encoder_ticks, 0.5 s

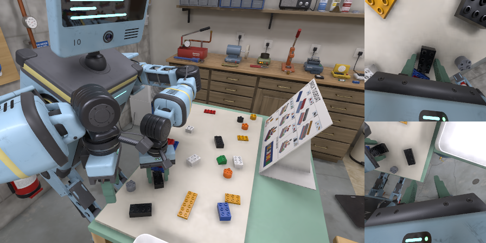R joints 151 65 -99 120 -68 101 27, 399 -310 186, 0 0 -100, 49 -87 0, 44. L joints 126 -5 -98 90 -82 81 37, 406 -109 29, 0 0 -100, -83 -56 0, 44. Torso joints 389. Base. Camera 661 -563 571, -30 80 -52, 93 37 3
3761,2793,925,3419,1274,3200,2354,44,3482,1996,929,3071,1114,2971,2473,44,389,0,0,2048

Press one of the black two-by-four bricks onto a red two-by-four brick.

3761,2793,925,3419,1274,3200,2354,44,3483,1996,930,3071,1115,2972,2473,0,389,0,0,2048
